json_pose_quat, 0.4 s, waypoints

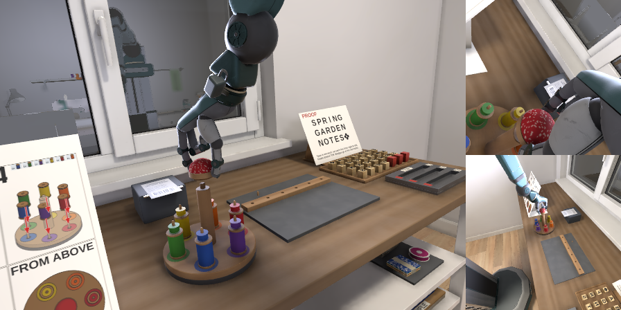R 552 272 175, 0 0 -100, 89 46 0, 28, tips 15 17 125, 15 75 125, 7 44 63. Base. Camera 97 427 323, 87 -42 -26, -45 -89 -9
{"arm": {"position": [0.552, 0.272, 0.175], "rotation": [0.001, 0.518, 0.856, -0.002], "gripper": 0.028, "thumb": [0.015, 0.017, 0.125], "index": [0.015, 0.075, 0.125], "middle": [0.007, 0.044, 0.063]}, "base": [0.000, 0.000, 0.000]}

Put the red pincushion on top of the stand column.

{"arm": {"position": [0.552, 0.276, 0.172], "rotation": [0.002, 0.520, 0.854, -0.001], "gripper": 0.012, "thumb": [0.015, 0.030, 0.123], "index": [0.016, 0.062, 0.123], "middle": [0.007, 0.045, 0.063]}}
